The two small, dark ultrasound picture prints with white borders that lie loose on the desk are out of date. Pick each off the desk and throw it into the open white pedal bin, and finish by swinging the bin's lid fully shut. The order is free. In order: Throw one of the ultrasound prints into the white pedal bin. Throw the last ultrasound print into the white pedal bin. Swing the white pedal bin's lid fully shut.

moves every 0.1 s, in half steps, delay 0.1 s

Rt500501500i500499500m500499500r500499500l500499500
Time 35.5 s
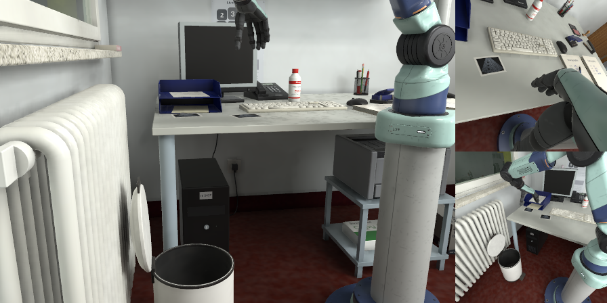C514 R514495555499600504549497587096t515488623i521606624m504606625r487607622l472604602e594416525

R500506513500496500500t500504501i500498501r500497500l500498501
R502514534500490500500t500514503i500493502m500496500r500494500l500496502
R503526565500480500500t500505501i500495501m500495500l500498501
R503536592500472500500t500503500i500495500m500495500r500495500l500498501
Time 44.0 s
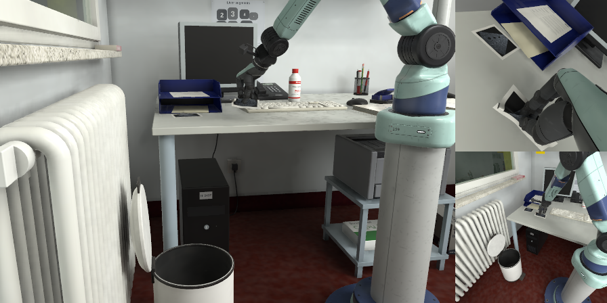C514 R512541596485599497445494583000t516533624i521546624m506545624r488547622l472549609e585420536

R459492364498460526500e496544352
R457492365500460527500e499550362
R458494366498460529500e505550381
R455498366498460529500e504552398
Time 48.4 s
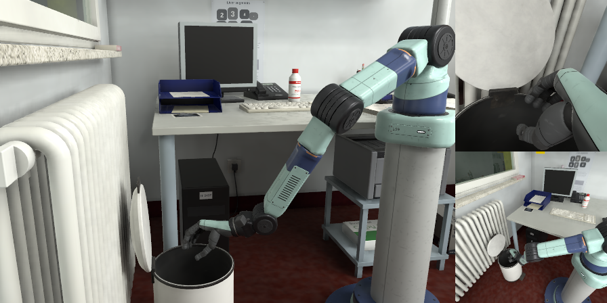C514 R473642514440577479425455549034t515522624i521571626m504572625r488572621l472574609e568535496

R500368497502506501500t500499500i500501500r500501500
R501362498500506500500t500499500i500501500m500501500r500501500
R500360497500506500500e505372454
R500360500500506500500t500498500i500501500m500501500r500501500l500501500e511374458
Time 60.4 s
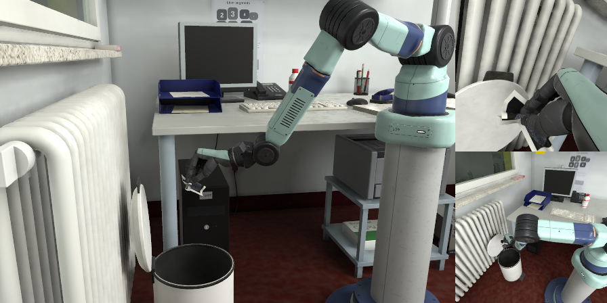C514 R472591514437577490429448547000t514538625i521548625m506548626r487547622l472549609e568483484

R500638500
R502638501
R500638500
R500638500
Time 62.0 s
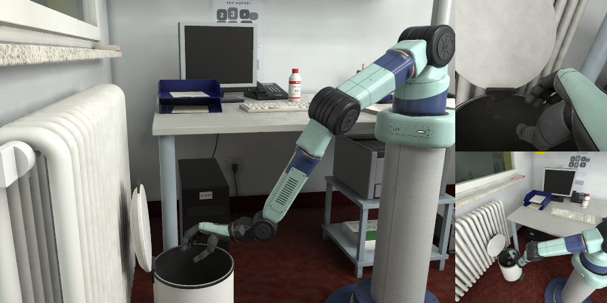C514 R472645514437577490429448547033t515522624i521571625m504571626r487571622l472571610e568537500

hold
Ri500499500
hold
hold
R494474498503496500500t500498500i500502500m500502500r500502500l500503500
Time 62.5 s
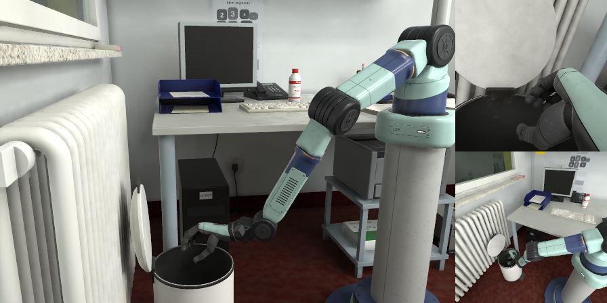C514 R472645514437577490429448547033t515523624i521571626m504571625r487572622l472573609e568537500

R485446496507492500500t500494500i500506500m500506500r500506500l500506500
R476408492511486498500l500506500
R470386490514482498500t500495500i500504500m500504500r500504500
R466370489517478498500t500494500i500505500m500505500r500505500l500505500
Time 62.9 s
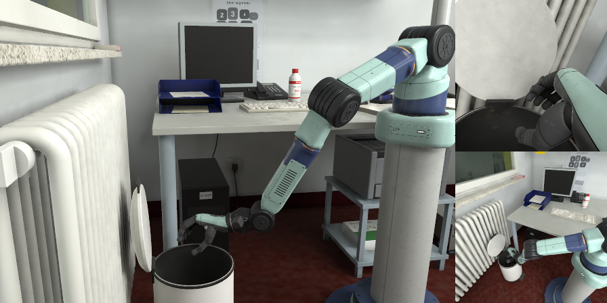C514 R470636514438578490426446541043t515518624i521576626m504576625r487577622l472579609e566531496

R464364491518476499500i500505500r500505500e495394456
R466362489518476499500t500493500i500507500m500507500r500507500l501504500
R466362489518476499500l500504500
R461362488517478498500t500492500i500507500m500508500r500507500l500507499
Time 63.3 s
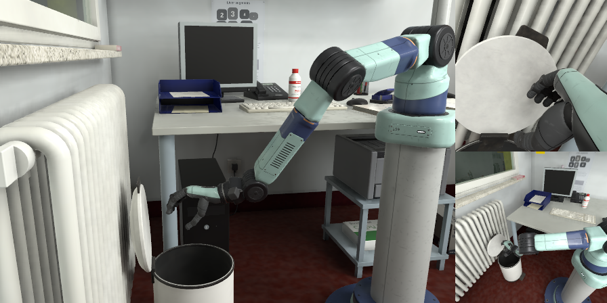C514 R464613512440579490421444525056t515511624i521583626m504583625r487583622l473584610e565513489

R456366489518478496500t500495500m500505500
R440378487515480496500t500493500i500506500m500506500r500506500l501504499
R422394484514482498500t500496500r500504500l500503499
R403428482l500503499
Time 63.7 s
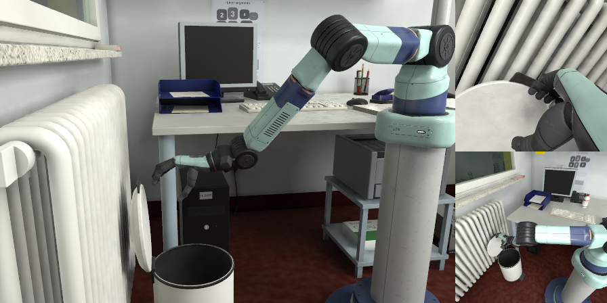C514 R456591510443581491418443509071t515504624i521590626m504590625r487590622l473591608e564495488

R394464481
R408514486e476564539
R431552488
R465574494
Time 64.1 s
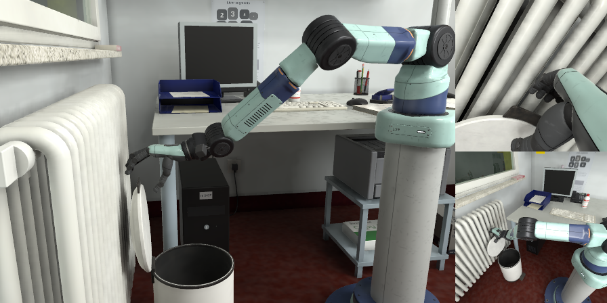C514 R439586507443582491418444504074t515502624i521591626m504591625r487592622l472594608e560494494

R487574498
R498552496i500504499m500503500
Ri500505499
Ri500506499m500504500
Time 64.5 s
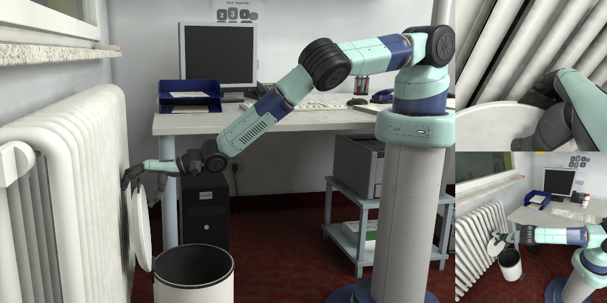C514 R437596506443582491418443505071t515502624i521588626m504589625r487592622l472594608e559508498

Rm500504500
Ri501506500
R500504500i501507500m500504501
R520502510m500505501
R546500522500498497500i501507499m500504500
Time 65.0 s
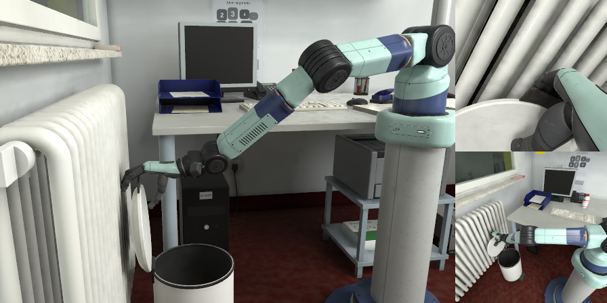C514 R437597506442581491418443505073t515502624i521589626m504591625r487592622l472594608e559509498

R584498535i501506499m500501500
R613502543501498496500i500498500m500498499
R631510539i499496501e527454450
R638522533t500499500
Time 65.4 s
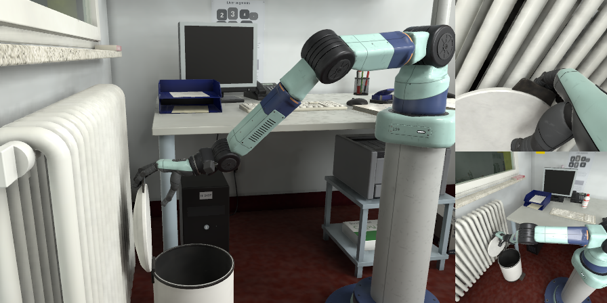C514 R448596511443582490418443504078t515502624i522596625m504594626r487593622l472594608e561501494

R638540526i499497500
R632556524t500497500i500501500m500503500r500503500l500503499
R623576520500500500500
R611590519t500495500i500505500m500505500r500506500l500504498
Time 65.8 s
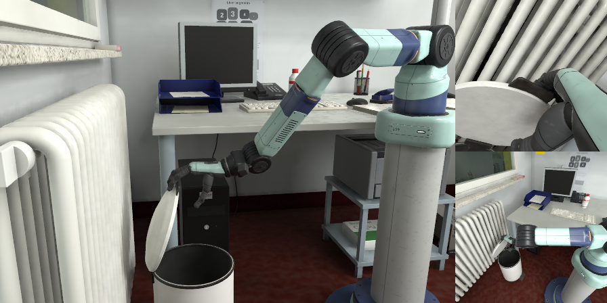C514 R471601516444582491417444504077t515501624i521593625m504594625r487593622l472594607e565499486

R598604516i500505500m500504501r500504500
R584612518t500495500i500506500m500506501r500505500l500504498e516594502
R569614515i500503500m500503500
R554610511t500496500i500503500m500503500r500504500l499506497
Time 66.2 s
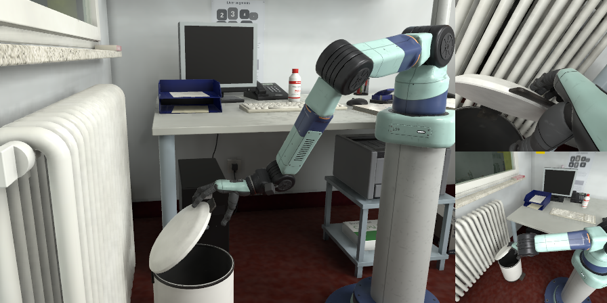C514 R488617519444582491417444504089t515495624i521600625m504600626r487599622l473596606e568511485

R540600507i500501500l499504498
R528590506t500497499i500503499m500503500r500504500l499504498
R516576505
R509564504t501497499i500503499m500503499r500503500l500503498e500548530
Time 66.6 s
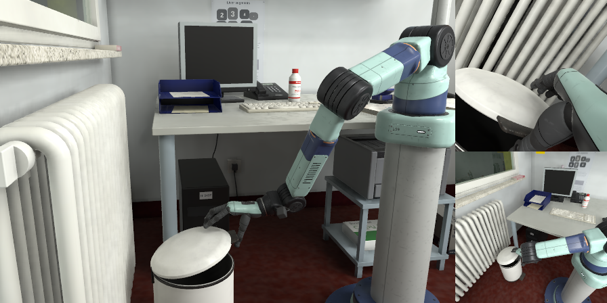C514 R496635521444582491417444504096t515491624i521603625m504603626r487603622l472601604e570526488

R503548502i500504499m500502500e497534528
R502536501t501498500m500502500r500502500e495524524
R500524500t500499500e494514521
R500518500e490506520
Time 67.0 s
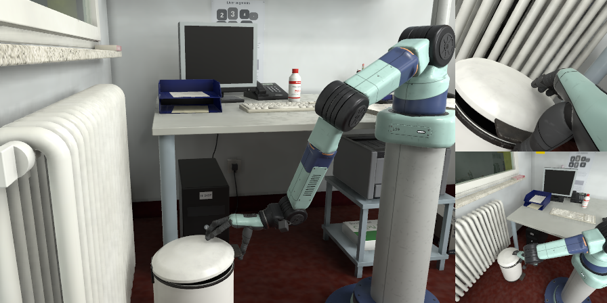C514 R497644521444582491417444504096t515486622i521605624m504606625r487606622l473602604e570533493

R500512500t500502501e487500520
R500510500t500503501e487500520
R500510500t500504501e491500516
R500508500
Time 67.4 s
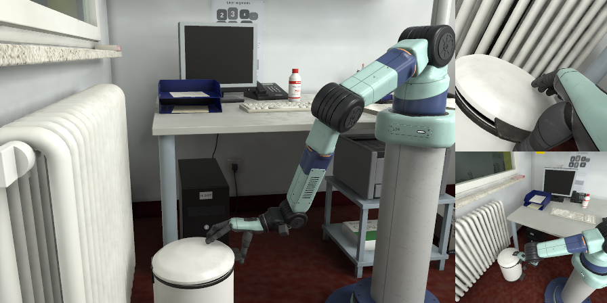C514 R497647522444582491417444504096t515485622i521606624m504606625r487607622l473601604e568534496

R500508500t501505502
R500508500t501507503
hold
Rt501506502
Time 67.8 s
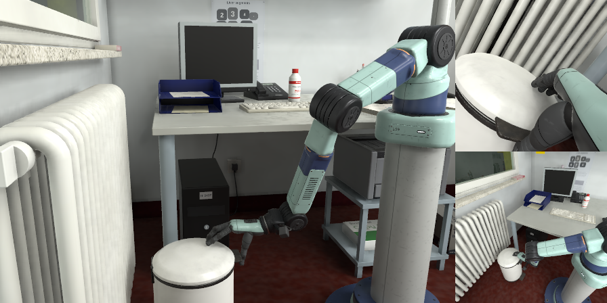C514 R497649522444582491417444504096t515486622i521606624m504606625r487607622l473602604e568535497

hold
R498500499
Rt500504501
hold
R507500498
R523498492
R542492487
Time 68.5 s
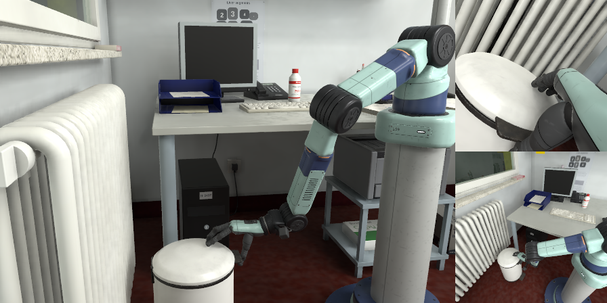C514 R498649522444582491417444504096t515489623i521606624m504607625r487607622l473602604e568535498

R562480484500502500500t500499500
R562460484t500497499
R548438486
R529420492
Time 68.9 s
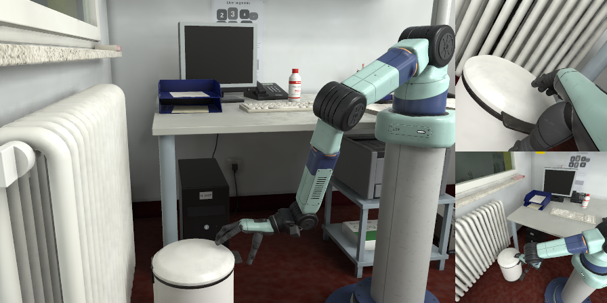C514 R506646519444582491417444504096t516490624i521606624m504607625r487607622l473602604e569532493

R515406496t499499500
R510398497
R507390498
R506396499
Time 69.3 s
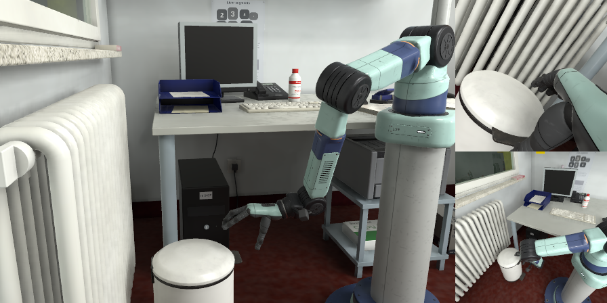C514 R510631518444582491417444504096t515488623i521606624m504607625r487607622l472602603e569519486

R506410499
R504438501
R503466500
hold
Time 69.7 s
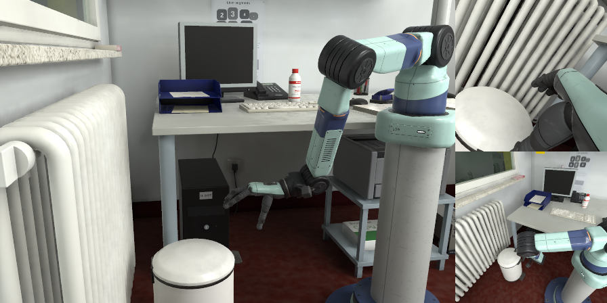C514 R511615518444582491417444504096t515488623i521606624m504607625r487607622l472602603e568505483

hold
hold
hold
hold
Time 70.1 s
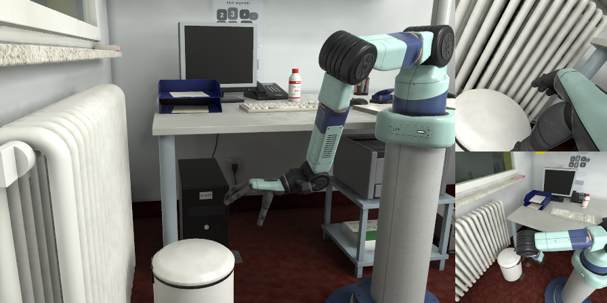C514 R511614518444582491417444504096t515488623i521606624m504607625r487607622l472602603e569503482

hold
hold
hold
hold
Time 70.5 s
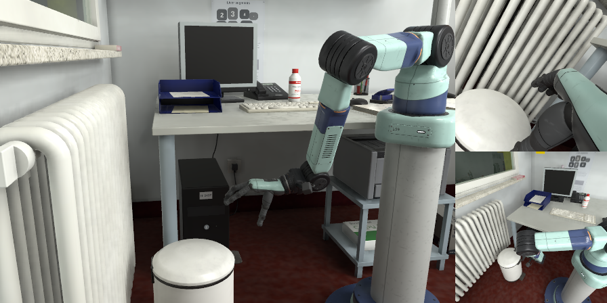C514 R511614518444582491417444504096t515488623i521606624m504607625r487607622l472602603e569503482

hold
hold
hold
hold
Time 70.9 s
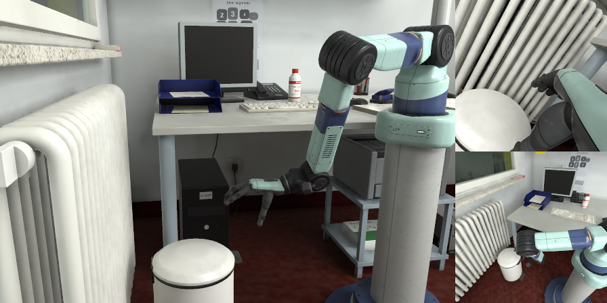C514 R511614518444582491417444504096t515488623i521606624m504607625r487607622l472602603e569503482

done
